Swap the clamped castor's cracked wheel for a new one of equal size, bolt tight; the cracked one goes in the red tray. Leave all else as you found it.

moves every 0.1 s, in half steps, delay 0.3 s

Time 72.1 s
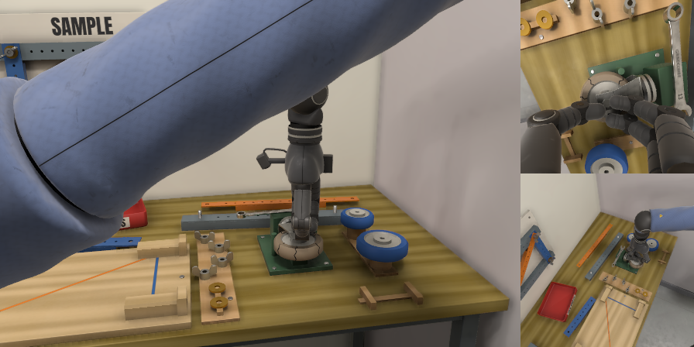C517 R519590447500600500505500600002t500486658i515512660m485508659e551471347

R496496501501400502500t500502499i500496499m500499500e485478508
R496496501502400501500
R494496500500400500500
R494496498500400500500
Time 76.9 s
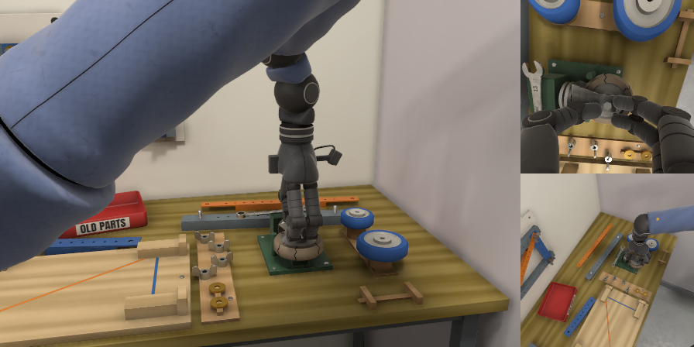C517 R515590446500600500512500401014t500481659i515517660m485517660e541456348

R501498504501596498500e513522506
R503496503501594498500e502506507
R504496501501590498500
R504496501500592500500
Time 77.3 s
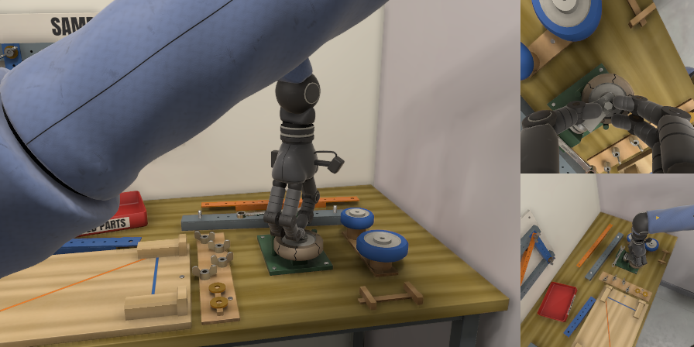C517 R515590448499600500443500418014t500481659i515517660m485517660e546463349

R506498500500598500500
R507498498498600499500e516526501
R505498497498600499500
R503496497501602498500
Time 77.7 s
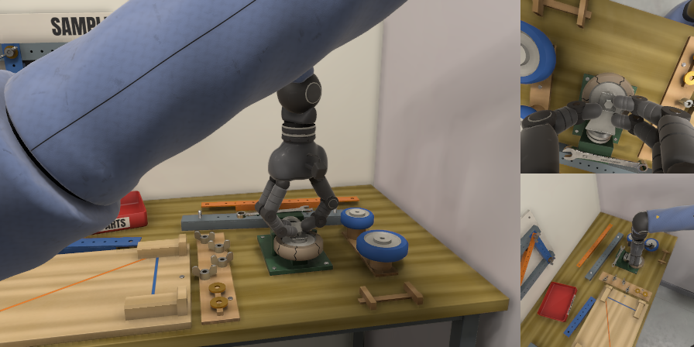C517 R516590449499600501403500474014t500481659i515517660m485517660e548465349

R503496497501598498500
R504498493498598499500
R504498493498596499500
R502498492501596498500
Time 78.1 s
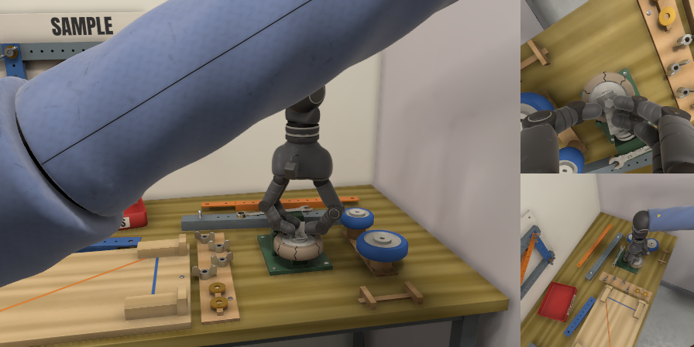C517 R518590448500600501412499547014t500481659i515518660m485517660e551471348

R500496492501596498500
R499496491500596500500
R498496493500598500500e509518499
R499498491498598499500
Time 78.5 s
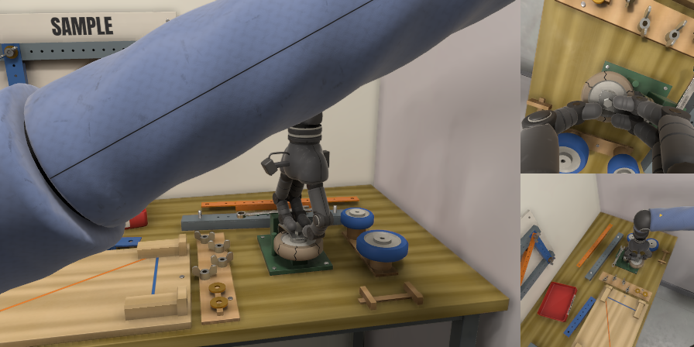C517 R519590447500600500464500593014t500481659i515518660m485517660e554476347

R497498491499594498500e504508499
R496498493501582498500e486470498
R495496494500562500500e477454499
R497496497500534500500
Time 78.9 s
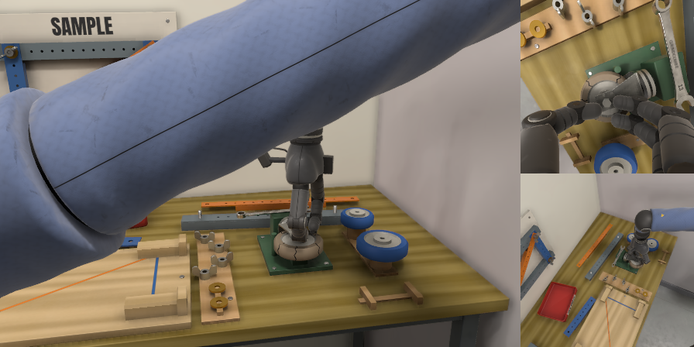C517 R519590446499600500535500594014t500481659i515518660m485517660e556479346

hold
hold
hold
hold
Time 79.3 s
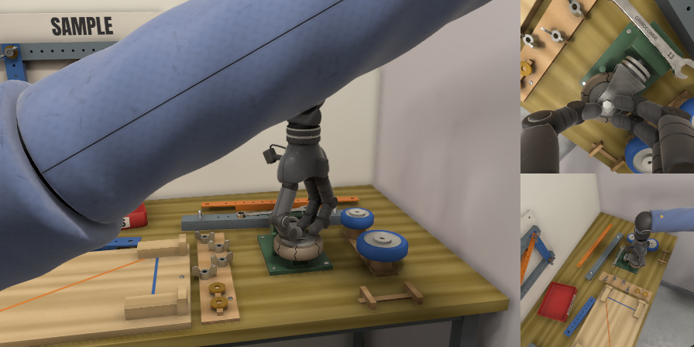C517 R518590445500600500567500574014t500481659i515517660m485517660e553473346

R499496498500492500500
R499496498500480500500
R500496500500468500500
R500496500500460500500
